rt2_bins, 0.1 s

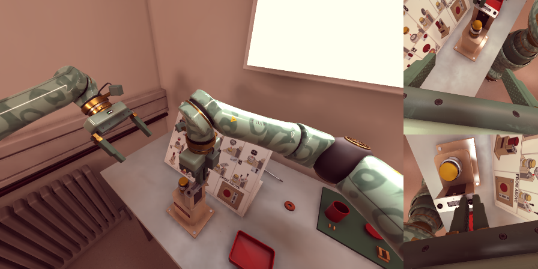R 445 14 191, 1 0 -100, 82 -57 1, 8. L 505 209 260, -19 -62 -76, -96 29 0, 110. Base. Camera 172 3 544, 81 3 -59, 3 -100 0

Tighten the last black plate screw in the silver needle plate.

0 128 128 128 128 129 128 255 128 128 128 128 128 128 0 128 128 128
